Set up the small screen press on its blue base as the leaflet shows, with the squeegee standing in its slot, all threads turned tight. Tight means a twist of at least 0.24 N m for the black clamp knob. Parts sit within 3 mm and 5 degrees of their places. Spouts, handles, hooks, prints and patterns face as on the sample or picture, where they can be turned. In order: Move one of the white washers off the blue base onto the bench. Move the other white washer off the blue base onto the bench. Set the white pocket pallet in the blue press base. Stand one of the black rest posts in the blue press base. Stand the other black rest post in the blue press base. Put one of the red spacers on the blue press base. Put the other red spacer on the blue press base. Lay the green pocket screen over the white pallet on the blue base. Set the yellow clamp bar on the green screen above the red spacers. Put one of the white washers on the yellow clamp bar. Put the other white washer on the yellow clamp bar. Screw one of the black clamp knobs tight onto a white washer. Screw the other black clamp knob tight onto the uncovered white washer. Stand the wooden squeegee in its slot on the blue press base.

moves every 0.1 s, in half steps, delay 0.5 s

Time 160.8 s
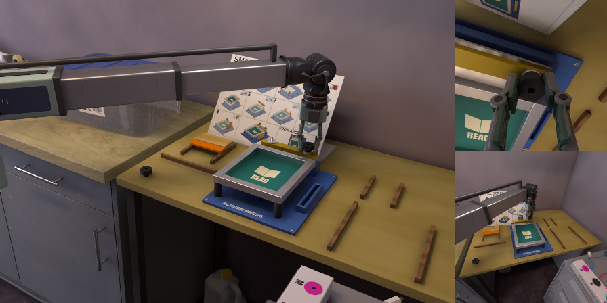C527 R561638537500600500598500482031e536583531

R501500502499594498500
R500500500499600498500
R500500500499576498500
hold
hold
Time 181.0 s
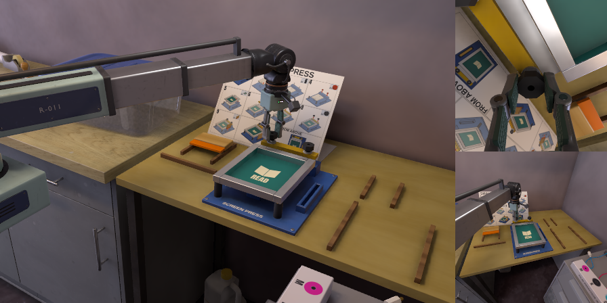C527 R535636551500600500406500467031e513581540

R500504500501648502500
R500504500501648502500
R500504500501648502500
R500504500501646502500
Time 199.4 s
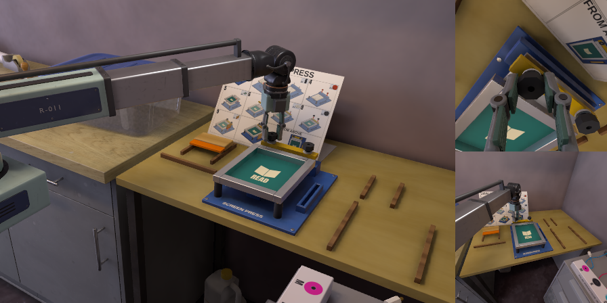C527 R535637551500600500600500503031e513582540

R501502502500536500500
hold
hold
hold
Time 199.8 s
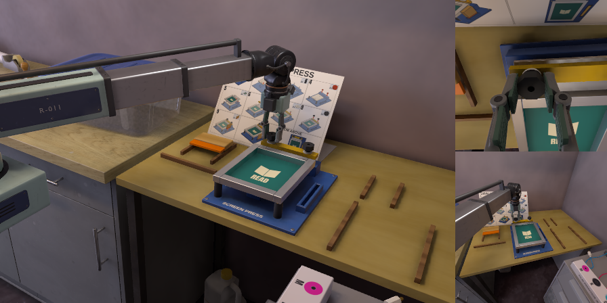C527 R535637551500600500576500435031e513582540

hold
R500502500500500500512
hold
hold
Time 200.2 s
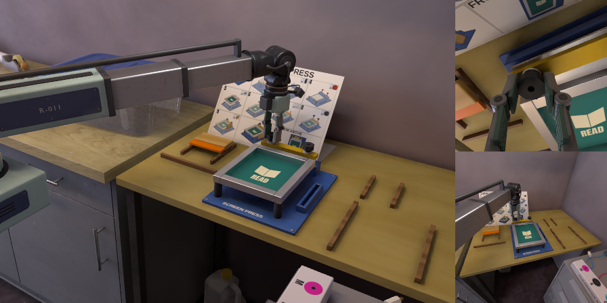C527 R535637551500600500560500420031e513582540

hold
R500498500500496500500
R500500500500476500500
R500500500500450500500
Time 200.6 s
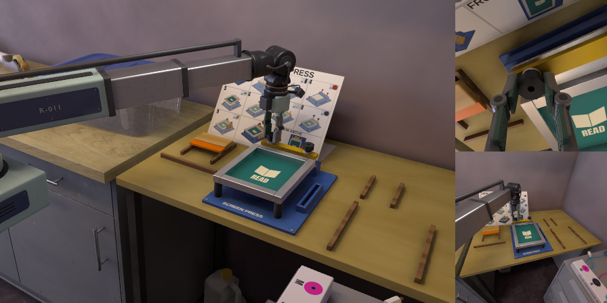C527 R535638551500600500560500420042e513582540

R500500500500414500500
R500500500502386499500
R500500500502368499500
R500500500502360499500
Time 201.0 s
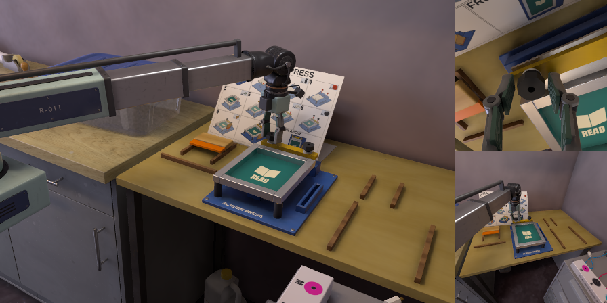C527 R535638551500600500560500420043e513582540

R500500500500356500500
R500500500500356500500
R500500500500356500500
R500500500500356500500
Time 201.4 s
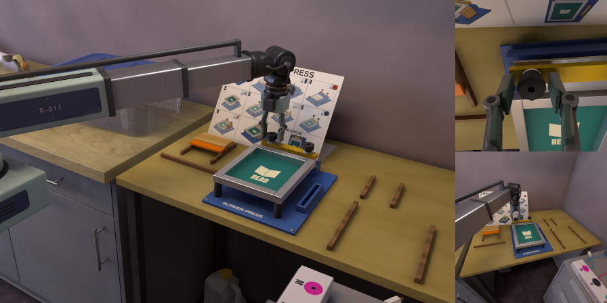C527 R535638551500600500593500463043e513582540

R500500500500356500500
R500500500500356500500
R500500500500356500500
R500500500500354500500
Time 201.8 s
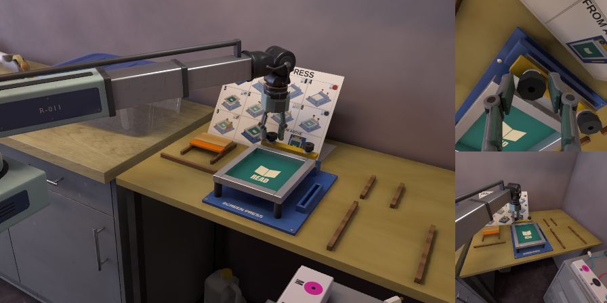C527 R535638551500600500592500539043e513582540

R500500500500354500500
R500500500502356499500
R500500500502356499500
R500500500502356499500
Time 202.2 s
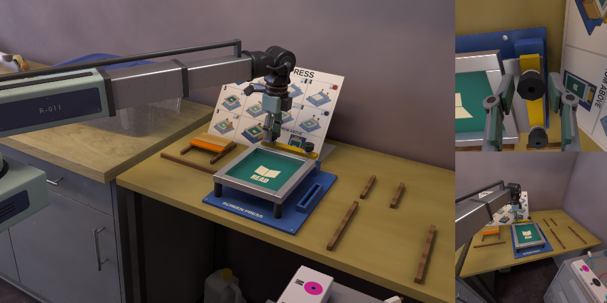C527 R535638551500600500539500592043e513582540

R500500500500356500500
R501500502500356500500
R500500500500356500500
R500500500500356500500
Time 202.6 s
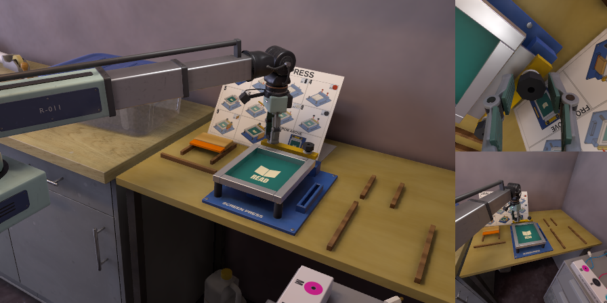C527 R535638551500600500462500593043e513582539

R500500500500356500500
R500500500500354500500
R500500500502354499500
R500500500502356499500
